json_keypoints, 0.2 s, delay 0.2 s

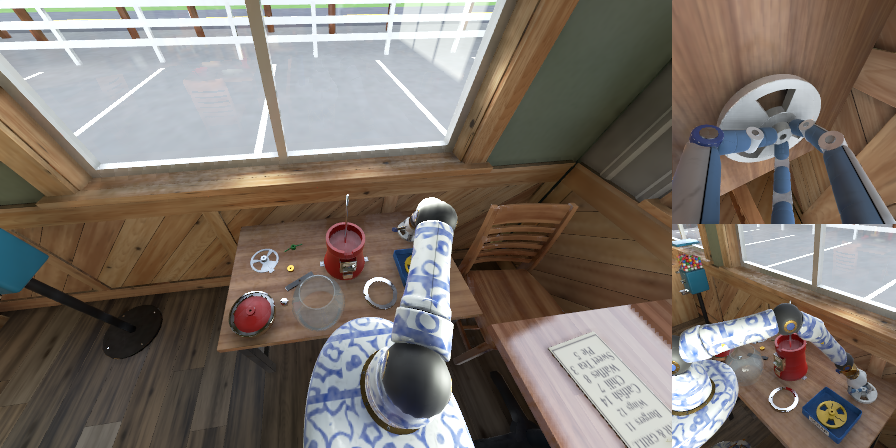R 685 -317 31, 49 -25 -84, 74 -39 55, 17, tips 0 -17 133, 14 7 150, -16 6 150. Base. Head -7 49. Camera 19 141 882, 66 -8 -75, -12 -99 0
{"arm": {"points": [626.7, -287.5, 130.9, 671.8, -309.9, 20.5, 698.9, -324.4, 40.6], "thumb": [0.0, -16.7, 133.5], "index": [14.2, 7.0, 150.3], "middle": [-15.6, 5.5, 150.1]}, "base": [0.0, 0.0, 0.000], "head": [-0.121, 0.849]}

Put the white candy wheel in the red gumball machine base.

{"arm": {"points": [622.5, -277.6, 199.9, 672.7, -301.9, 93.1, 689.2, -310.4, 105.1], "thumb": [0.0, -13.0, 132.2], "index": [1.0, 1.2, 143.9], "middle": [-5.3, 1.5, 146.0]}, "base": [0.0, -0.1, 0.000]}
